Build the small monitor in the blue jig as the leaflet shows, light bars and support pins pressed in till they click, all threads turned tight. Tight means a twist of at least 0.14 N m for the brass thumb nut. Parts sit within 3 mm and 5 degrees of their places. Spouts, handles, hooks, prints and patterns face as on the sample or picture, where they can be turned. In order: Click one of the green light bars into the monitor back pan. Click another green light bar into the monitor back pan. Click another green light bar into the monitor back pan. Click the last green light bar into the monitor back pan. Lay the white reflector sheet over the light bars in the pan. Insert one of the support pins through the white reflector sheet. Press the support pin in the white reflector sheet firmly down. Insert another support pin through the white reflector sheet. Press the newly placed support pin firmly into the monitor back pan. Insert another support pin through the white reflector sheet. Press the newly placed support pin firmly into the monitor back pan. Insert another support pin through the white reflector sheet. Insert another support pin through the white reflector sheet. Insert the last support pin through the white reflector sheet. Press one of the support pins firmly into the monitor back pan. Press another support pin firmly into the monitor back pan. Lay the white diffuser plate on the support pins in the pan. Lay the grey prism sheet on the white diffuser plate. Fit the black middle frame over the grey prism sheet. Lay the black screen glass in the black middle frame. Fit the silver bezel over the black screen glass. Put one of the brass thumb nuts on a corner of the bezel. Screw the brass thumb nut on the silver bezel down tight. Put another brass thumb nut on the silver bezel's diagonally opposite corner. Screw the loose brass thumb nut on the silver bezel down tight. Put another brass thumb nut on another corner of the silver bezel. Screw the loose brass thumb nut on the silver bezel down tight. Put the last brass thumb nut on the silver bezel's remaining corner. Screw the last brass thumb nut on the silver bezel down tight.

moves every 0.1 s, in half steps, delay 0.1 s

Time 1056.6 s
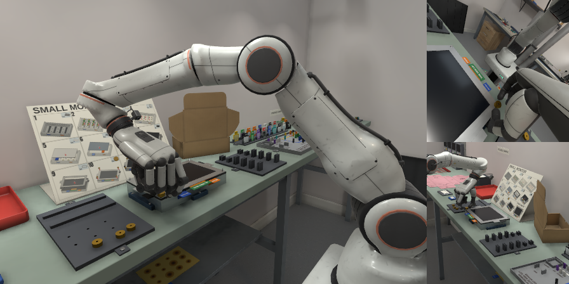C515 R467574395504600498595496469015t525540655i524591656m509561600r486558587l469556578e528495369

R506498499500404500500t500503500r500500503l500500502
R506498499501400498500m500501502r500500503l500500502
R504498501503400500500r500500503l500500502
R502496504503398500500r500500503l501500502
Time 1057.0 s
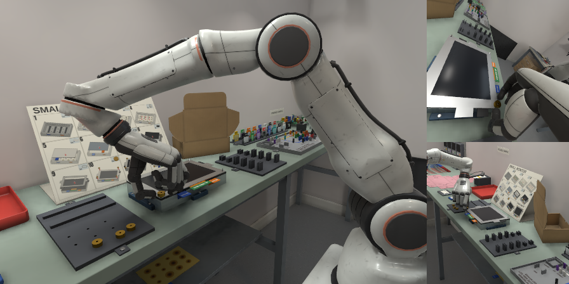C515 R468574394505600501592495540013t524543655i524592657m509562604r486558590l469556581e534489360

R498496509502398501500l501500502
R495496514502398501500i501497498r500499502l501500502
R489496519502396501500i501496498
R483498520500396500500
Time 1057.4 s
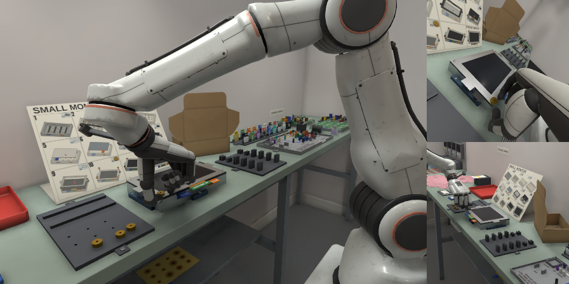C515 R469573394501600506539494592012t525543655i525591656m509562605r486557593l470556584e554478352

R499502504498402499500i500499500
R504496501499406502500i500501501
R504496501499410504500
R504496501499420504500
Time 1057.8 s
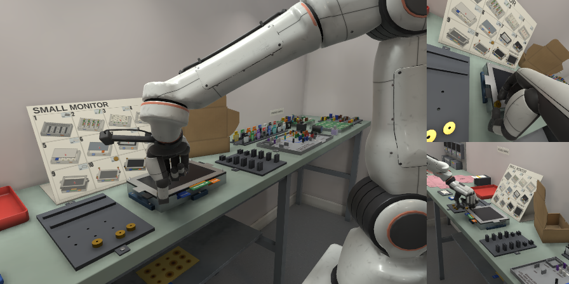C515 R468574396500600505468495595012t525543655i525590656m509562605r486557594l470556584e575473351

R503498500498430503500
R502498501498438503500i499500500
R500498503500448503500
R500498503500458503500
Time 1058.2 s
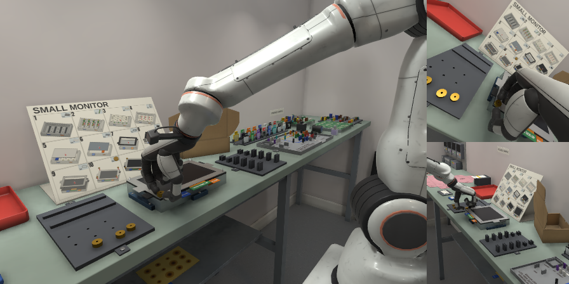C515 R468574396497600504429495570012t525543655i525590656m509562605r486557594l470556584e589473349

R500498503498466503500
R502498504498468503500
R500498503499470502500
R500498503499470502500
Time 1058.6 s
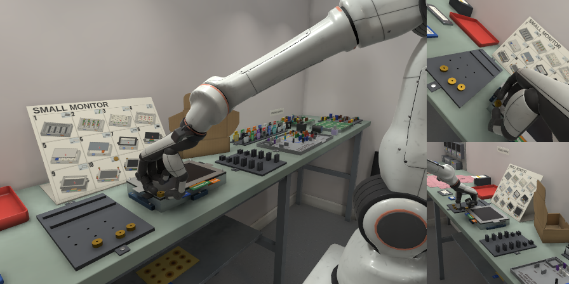C515 R468574396496600504410494544012t525543655i525590657m509562605r486557594l470556584e591473347

R502498501499470502500
R502498501499470502500
R500498500499468502500
R499500502499464502500
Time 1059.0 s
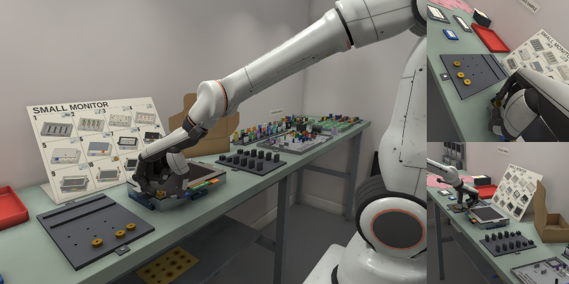C515 R467573396495600503403494522012t525543655i525590657m509562605r486557594l470556584e589473348

R500500503498460499500
R499498502498454499500
R500498500497448500500
R500498500497438500500
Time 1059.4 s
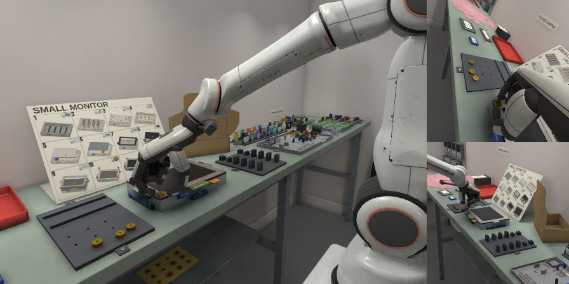C515 R467574396495600501401495489012t525543655i525590657m509562605r486557594l470556584e583473351

R500500500497430500500
R499502502498428499500t500504500i501496500
R499500502498430499500t500505500i501495500
R502500501497444498500i501495500
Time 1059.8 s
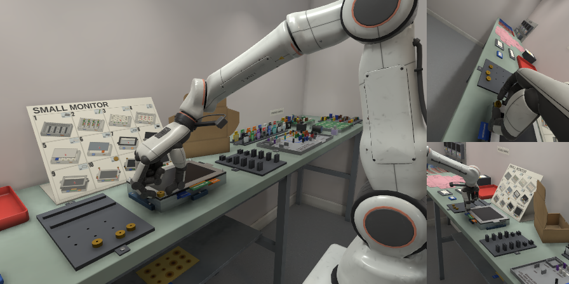C515 R466574396494600499420495441009t525545655i525588657m509562605r486557594l470556584e571474360

R503500500497470498500t500503500i500495500
Rt500498500i500499500
Rt500500499i500497498m500500499r500500498l500500499
Rt500503498i501496497m500499495r500500496l500500496
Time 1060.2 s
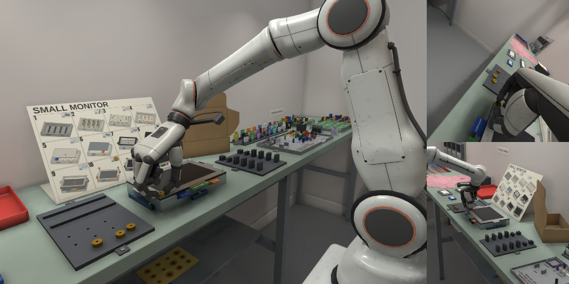C515 R466573396495600497433495426006t525547655i525586657m509562605r486557594l470556584e564476366

Ri501495497r500500496l501501496
Rt500505498i501494498m500500495r500500496l501501496
R503498502500522500500m500500495r500500496l501501497
R503500502500552500500r500501496l501501497
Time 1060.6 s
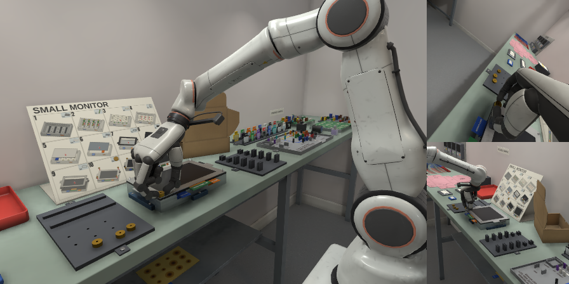C515 R466574396496600497431495428004t524548654i526584656m509562599r486557589l470557580e564476366

R506498502502570501500m500500496r500501496l500501497
R506498502502576501500t501504499m500500496r500501496l500501497
R506498502502572501500m500500496r500501496l500501497
R506498502502564501500m500500496r500501496l500501497
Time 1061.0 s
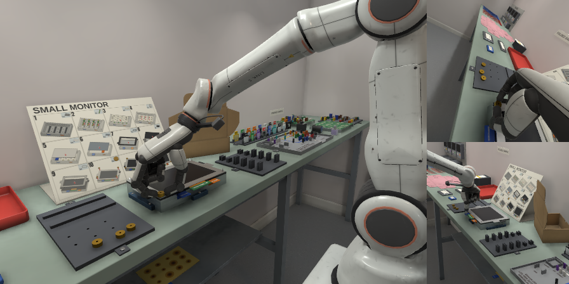C515 R467574396496600499404495471004t524548654i525585656m509562594r486558584l470558576e575473357

R506500502503554502500
R504500501503548502500m500502498r499502498l500501498
R504498501502542501500
R504498501502538501500
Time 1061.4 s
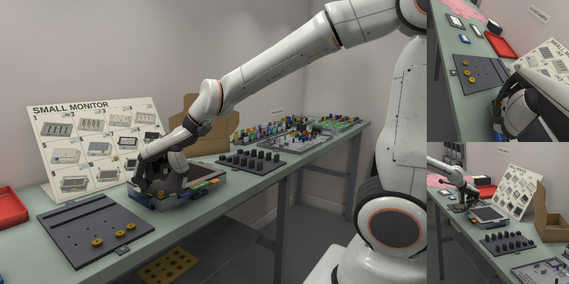C515 R467574396495600501401495511004t525548654i525585656m509563590r486559580l469559573e586473349

R504500501502534501500m500501499r500502499
R503498500502532501500
R503500500501530498500
R503500500501530498500
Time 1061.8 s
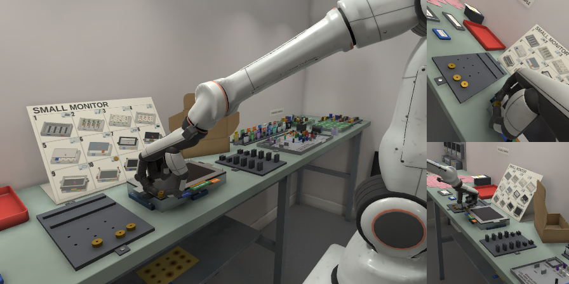C515 R467573396495600502407494536005t525548654i525584656m509564589r486561580l469560572e590473347

R503500500500532500500
R503500500502532501500
R503500500502536501500
R503500500500540500500
